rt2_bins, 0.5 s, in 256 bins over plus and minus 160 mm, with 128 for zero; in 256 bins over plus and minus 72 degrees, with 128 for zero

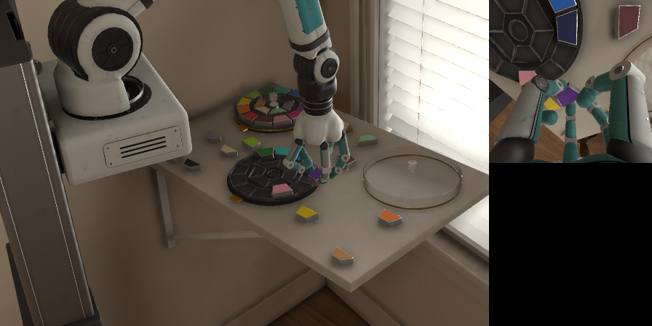R 486 104 64, 0 0 -100, 41 -91 0, 29, tips 0 -23 147, 26 -9 108, 13 18 146, -13 18 147, -25 -9 108. Base. Camera -103 -1139 956, 27 80 -53, 93 -37 -8

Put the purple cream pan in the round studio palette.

0 130 172 117 128 128 167 232 128 128 128 128 128 128 128 128 128 128 128 128 128 128 128 128 128 128
